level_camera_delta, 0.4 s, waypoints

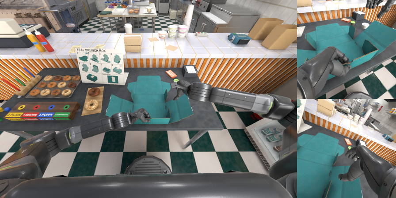R 167 457 413, -22 95 21, 18 -17 97, 70, tips 15 4 124, 21 89 126, 4 89 126, -13 90 122, -28 92 108. L 0 592 300, 57 81 -10, -12 -4 -99, 0, tips 18 -39 122, 22 -51 124, 4 -50 124, -12 -49 120, -27 -49 109. Base. Head -1 51. Camera 655, 0 78 62, 100 0 0

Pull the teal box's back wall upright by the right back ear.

R511503508473498494483t500511500i500490500m500489500r500489500l500486501 L499511498498500502500t503468482i498519490m501509495r500503499l500500500 B500500500 E501500
